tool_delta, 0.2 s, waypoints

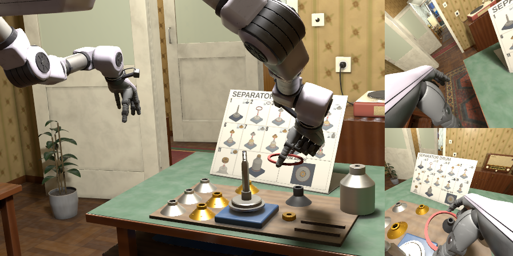R 220 413 1389, -44 87 22, 52 5 85, 60, tips 15 -6 124, 25 95 126, 5 44 64, -12 41 57, -27 39 52. L -224 351 1777, 0 100 0, -21 0 -98, 96, tips 15 12 123, 26 -105 124, 5 -106 125, -16 -106 122, -40 -102 103. Base. Camera 575, -1 22 97, 100 6 0

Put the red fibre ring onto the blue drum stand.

R582458486504496495485t502517502i499485501m500501500r500501499l500500500 L500500501 B500500500
